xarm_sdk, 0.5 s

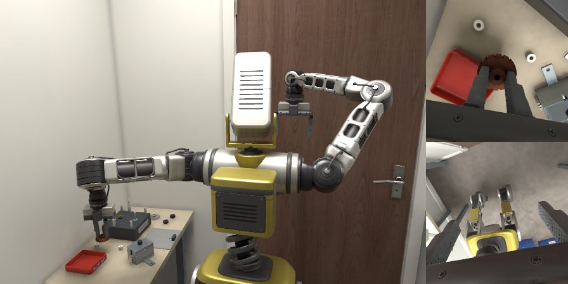R 322 -113 465, 0 0 -100, 0 -100 0, 110. L 50 596 88, 0 0 -100, 40 -92 0, 23. Base. Camera -868 -159 707, 93 29 -23, 29 -96 -2
right.set_servo_cartesian([322.1, -113.4, 465.0, -179.9, 0.1, -0.1])
right.set_gripper_position(850)
left.set_servo_cartesian([49.7, 596.1, 87.7, 179.9, 0.0, 23.6])
left.set_gripper_position(180)
base.move(0.0, 0.0, 0.0)

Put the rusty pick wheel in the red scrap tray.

right.set_servo_cartesian([322.0, -113.5, 465.4, -179.9, 0.0, 0.0])
left.set_servo_cartesian([-31.9, 612.4, 57.4, 180.1, -0.2, 33.1])
left.set_gripper_position(0)
